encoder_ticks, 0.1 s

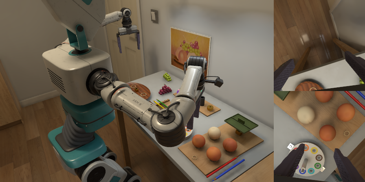R joints 109 96 -96 122 -84 102 96, 310 -438 122, 0 1 -100, -94 -34 0, 74. L joints 109 35 -103 53 -77 99 -95, 589 340 196, 0 0 -100, 93 -36 0, 128. Torso joints 299. Base. Camera -291 -864 702, 52 69 -50, 76 -64 -9
3286,3139,957,3431,1088,3207,3144,74,3290,2451,882,2647,1173,3170,972,128,299,0,0,2048

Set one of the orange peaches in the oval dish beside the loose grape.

3342,3182,884,3398,1046,3207,3089,74,3289,2452,881,2648,1172,3169,972,128,300,0,0,2048
